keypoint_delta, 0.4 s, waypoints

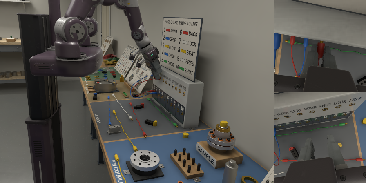R 121 261 1172, 50 85 17, 32 0 -95, 29. L 140 355 1379, 40 91 13, 31 0 -95, 14. Base. Camera 550, 1 31 95, 100 -4 0

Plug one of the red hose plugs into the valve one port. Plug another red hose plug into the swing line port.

R501500500500501501500501501 L511497504499499513507499488 B500500500
